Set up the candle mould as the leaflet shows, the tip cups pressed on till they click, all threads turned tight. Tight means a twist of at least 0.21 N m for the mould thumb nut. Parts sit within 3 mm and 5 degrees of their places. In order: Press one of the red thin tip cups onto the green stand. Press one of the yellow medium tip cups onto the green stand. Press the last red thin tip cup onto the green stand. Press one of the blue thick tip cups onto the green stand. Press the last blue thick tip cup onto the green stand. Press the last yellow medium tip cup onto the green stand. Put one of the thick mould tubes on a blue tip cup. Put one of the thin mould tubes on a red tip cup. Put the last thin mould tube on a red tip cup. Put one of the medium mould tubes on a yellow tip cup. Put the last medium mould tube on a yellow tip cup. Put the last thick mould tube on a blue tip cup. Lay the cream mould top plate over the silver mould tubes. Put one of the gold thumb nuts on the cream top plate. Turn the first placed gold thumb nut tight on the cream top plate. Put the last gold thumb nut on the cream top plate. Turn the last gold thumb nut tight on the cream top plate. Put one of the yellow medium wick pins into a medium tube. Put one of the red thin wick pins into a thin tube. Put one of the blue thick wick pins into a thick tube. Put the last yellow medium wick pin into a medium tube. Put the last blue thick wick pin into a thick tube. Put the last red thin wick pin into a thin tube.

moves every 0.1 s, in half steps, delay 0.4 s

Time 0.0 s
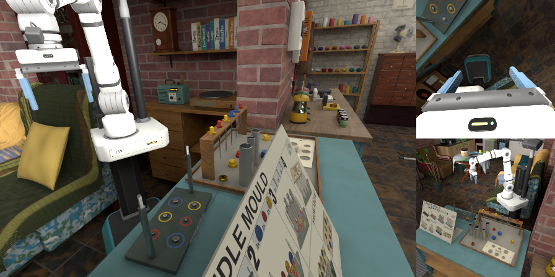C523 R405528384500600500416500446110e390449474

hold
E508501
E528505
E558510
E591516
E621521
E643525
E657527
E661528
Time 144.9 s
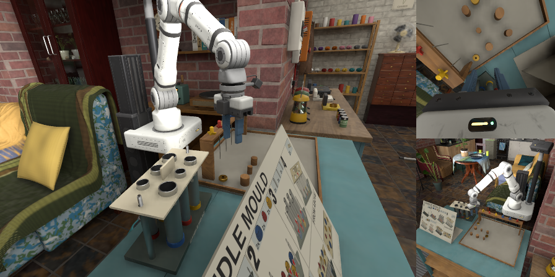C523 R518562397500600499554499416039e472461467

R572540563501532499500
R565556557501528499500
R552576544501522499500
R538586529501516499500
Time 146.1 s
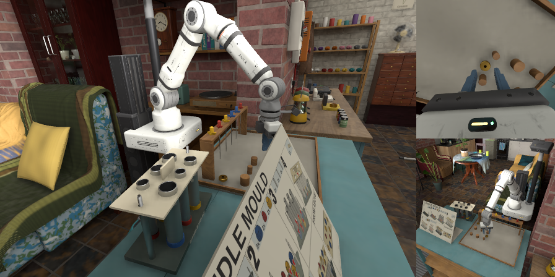C523 R549590424500600500509500400039e493471468

R500544500
R500542500
R500532500
R500524500
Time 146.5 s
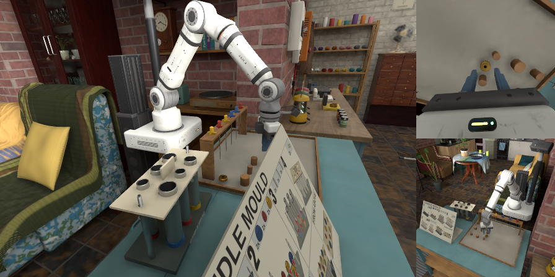C523 R549592424500600500509500400039e494472467

R500512500
hold
hold
R500500500500500500461
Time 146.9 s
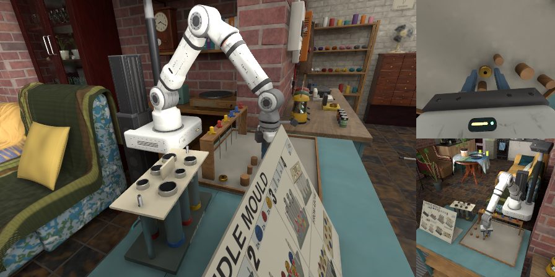C523 R549600424500600500509500400039e497475465

hold
hold
hold
hold
hold
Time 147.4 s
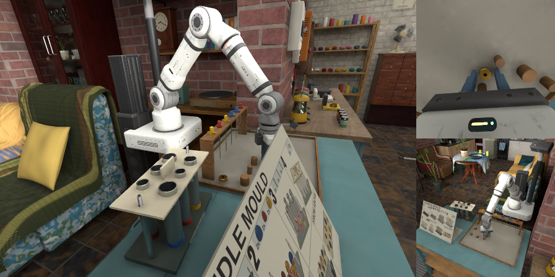C523 R549601424500600500509500400039e497476464

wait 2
R497474500
R494446497500496500500
R475422488500486500500
R458416478500476500500
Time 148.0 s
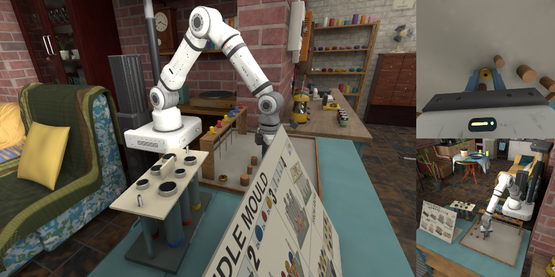C523 R549601424500600500509500400029e498476464

R443424467500470500500
R436440463500464500500
R435450462500462500500
R433452461500462500500
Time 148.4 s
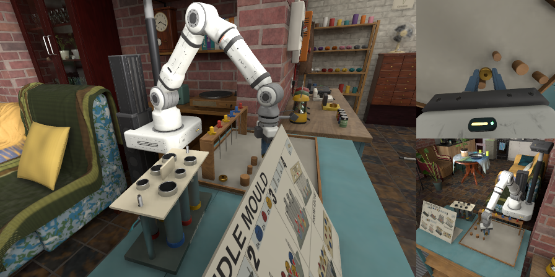C523 R546590423500600500516500401029e490468468

R433450461499462501500
R433450461499462501500
R435450462499462501500
R433452461500462500500
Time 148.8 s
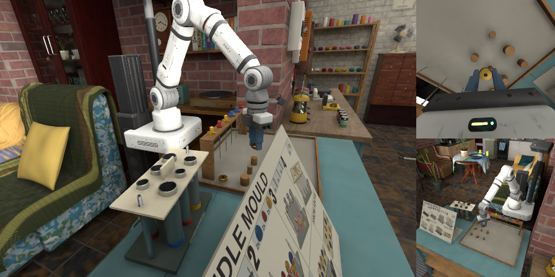C523 R533577415501600500541500409029e479462469

R433452461500462500500
R433452461499462501500
R435450462499462501500
R435450462499462501500
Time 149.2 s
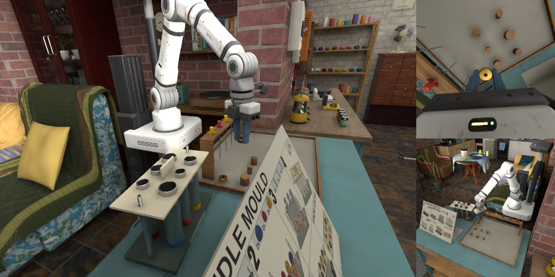C523 R519567407501600500564499423029e470459470

R433450461500462500500
R432452462500462500500
R435452462499462501500
R435454462499462501500
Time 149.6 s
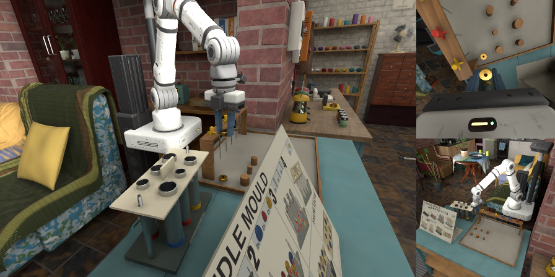C523 R505556398501600500583499444029e462456471

R435470462501462501500
R438492465501466501500
R458524475499476501500
R483542489
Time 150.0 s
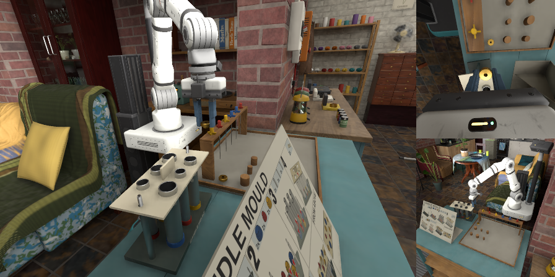C523 R491546390501600500595499469029e457455471

R497534497500496500500
R500514500
hold
hold
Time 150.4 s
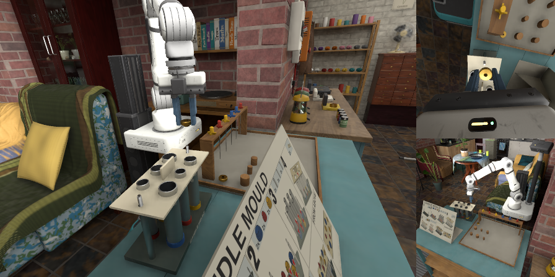C523 R481547384500600500599500489029e455457468

hold
hold
R500512500
R500526500
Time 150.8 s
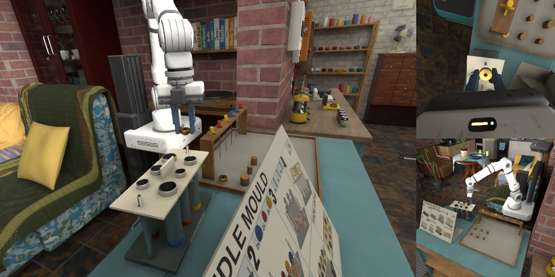C523 R481550384500600500600500490029e455457467

R500536497
R500534497
R500528500
R499520501
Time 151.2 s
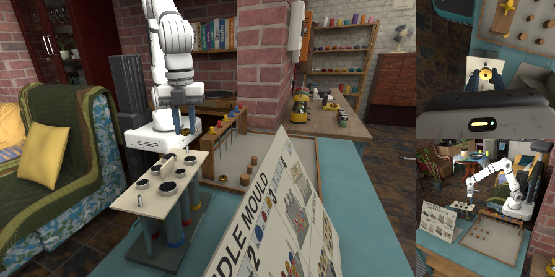C523 R481553384500600501600500490029e455457466

R500516500
R500516500
hold
hold
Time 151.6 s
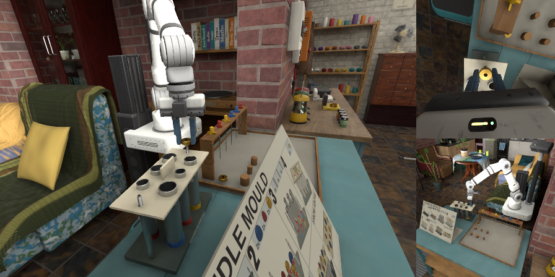C523 R481559384500600501600500490029e456459464

R500500500
hold
hold
R500506500
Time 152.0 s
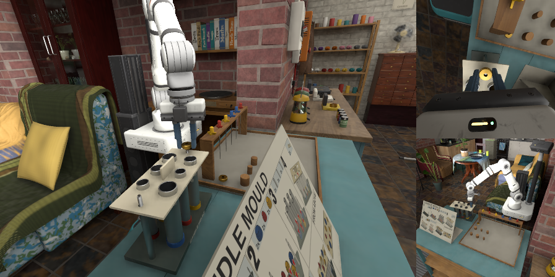C523 R481561384500600500600500490029e456459463

R500514500500508500504
R500512500500546500500
R500504500500586500500
R499500499499606501500
R499500499500610500500
R499500499500610500500
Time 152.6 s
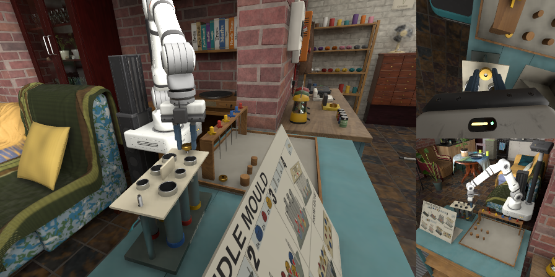C523 R481563384500600501599500485029e456459462

R499500499500612500500
R499500499500612500500
R499500499501612501500
R497500500501610501500
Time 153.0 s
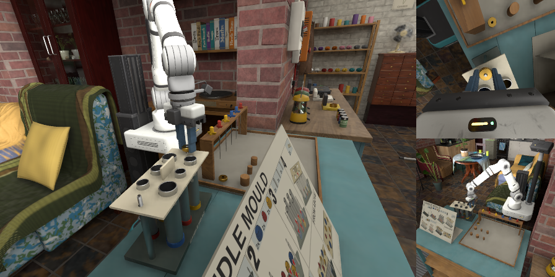C523 R481563384501600500562500421029e456459462

R497500500500610500500
R497500500501612499500
R497500500501612499500
R497500500503612500500
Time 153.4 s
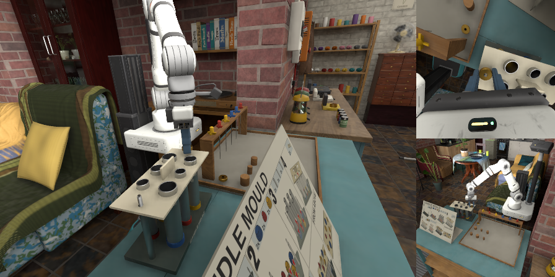C523 R481563384500600500486500401029e457459462

R499500501503612500500
R499500501500612500500
R499500501500610500500
R499500501501610499500
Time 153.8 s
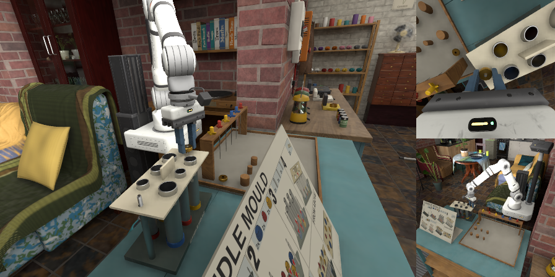C523 R481563384500600500419500441029e456459462

R499500501501612499500
R500500500501612499500
R500500500500612500500
R500500500500612500500
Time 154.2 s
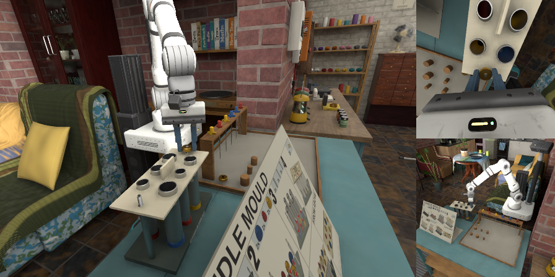C523 R481563384500600500402500517029e456459462

R500500500500610500500
R500500500500610500500
R500500500501612499500
R500500500501612499500
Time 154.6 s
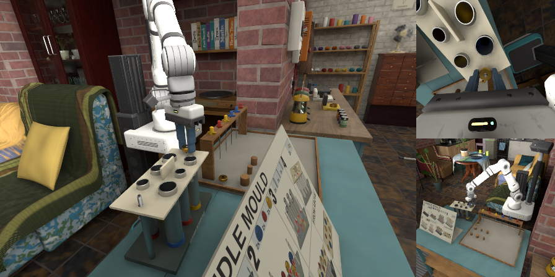C523 R481563384500600500445500583029e456459462

R500500500500612500500
R500500500500612500500
R500500500500604500510
R500500500500566500508
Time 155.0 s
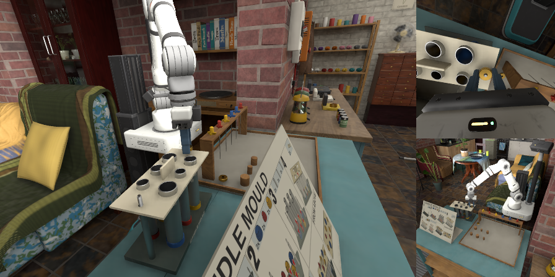C523 R481563384500600500522500598029e456459462

R499500499501526499500
hold
R500500500
hold
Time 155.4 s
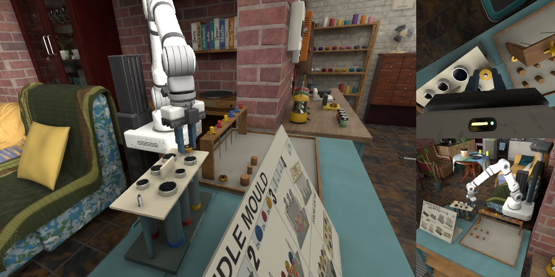C523 R481563384500600500583500556029e456459462

hold
hold
hold
hold
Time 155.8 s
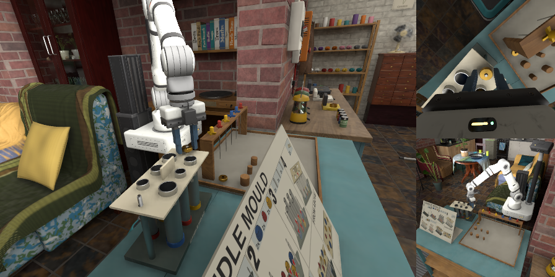C523 R481563384501600500585499552037e456459462

R500500500499454501500
R500500500499408501500
R500500500500388500500
R500498500500386500500
R500498500500386500500
R500500500500386500500
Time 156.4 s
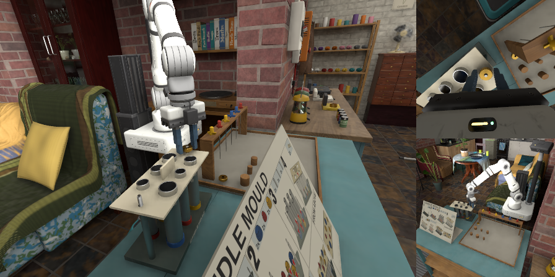C523 R481564384500600500565500576037e456459462

R500500500500386500500
R500500500500386500500
R500498500500386500500
R500500500500386500500
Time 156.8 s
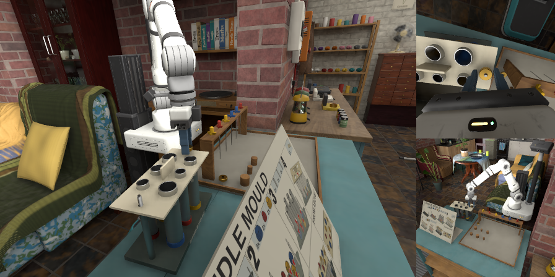C523 R481563384500600500488500599037e456459462

R500500500500386500500
R499500501500386500500
R500498500500386500500
R500500500500388500500
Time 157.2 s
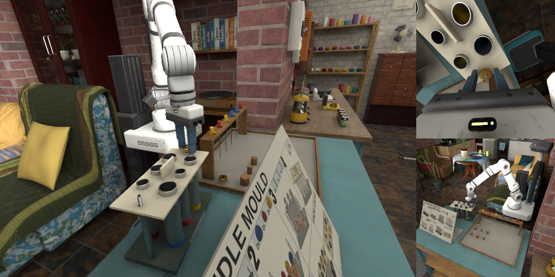C523 R481563384500600500419500559037e457459462

R500500500499388499500
R500500500499386499500
R500498500499386501500
R500500500499386501500
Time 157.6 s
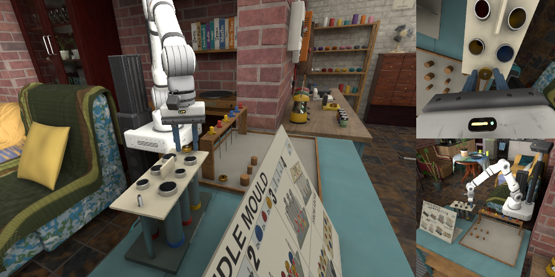C523 R481563384500600500402500481037e457459462

R500500500500386500500
R499498501500386500500
R500498500500386500500
R500500500500386500500
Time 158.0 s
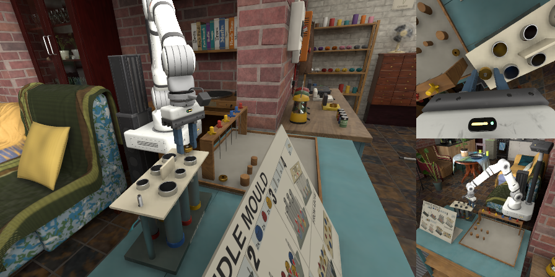C523 R481563384500600500447500415037e456459462

R500500500500386500500
R500500500499386499500
R500500500499386499500
R500500500497386500500
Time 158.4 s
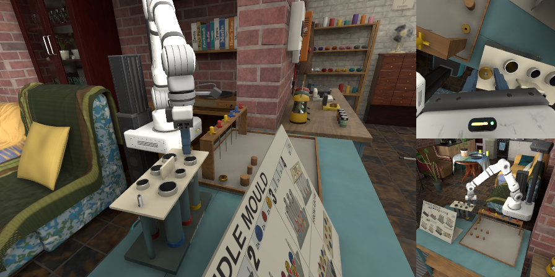C523 R481563384500600501527500404037e456459462

R499500499499386501500
R500498500500394500500
R500498500500432500500
hold
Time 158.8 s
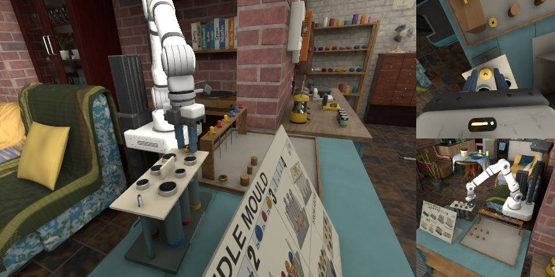C523 R481563384500600500589500454037e456459462

R500500500500496500500
R500500500500500500487
hold
hold
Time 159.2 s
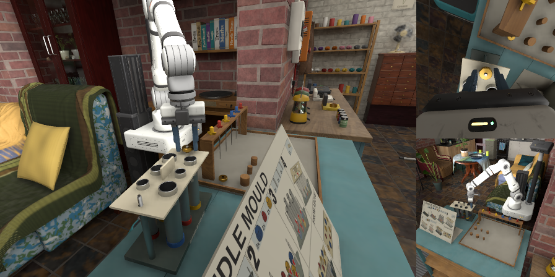C523 R481563384500600500600500503037e456459462

hold
hold
R499500501500500500494
hold
